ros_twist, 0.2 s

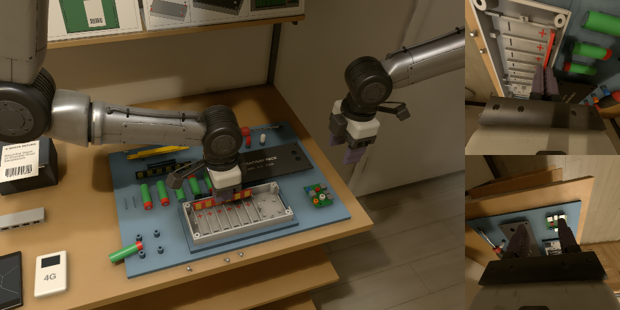R -3 -237 123, 0 0 -100, -100 -1 0, 51. L -1 41 60, -2 -5 -100, 100 1 -2, 3. Base. Camera -503 213 688, 67 -25 -69, -31 -95 4

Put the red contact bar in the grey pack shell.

right_twist: {linear: {x: 0.000, y: 0.000, z: 0.000}, angular: {x: 0.00, y: 0.00, z: 0.00}}
right_gripper: {position: 0.051}
left_twist: {linear: {x: 0.003, y: -0.007, z: -0.012}, angular: {x: 0.14, y: 0.00, z: 0.00}}
left_gripper: {position: 0.000}
cmd_vel: {linear: {x: 0.000, y: 0.000}, angular: {z: 0.00}}
